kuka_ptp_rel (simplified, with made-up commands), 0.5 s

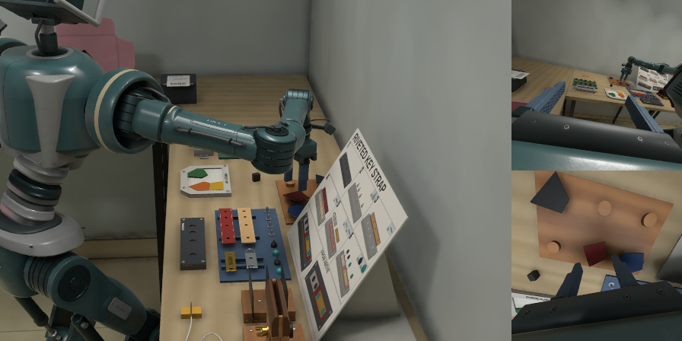R joints 64 71 -66 101 -98 91 51, 431 -391 61, -1 0 -100, -39 -92 0, 54. L joints -20 39 61 117 131 -85 132, 307 377 263, 55 -83 -7, -83 -56 3, 110. Torso joints 319. Base. Camera -1019 -1356 882, 73 55 -41, 60 -80 1

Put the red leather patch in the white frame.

R: PTP_REL {A1 -2.69, A2 -0.51, A3 -1.20, A4 -0.61, A5 -1.71, A6 -3.50, A7 0.05}
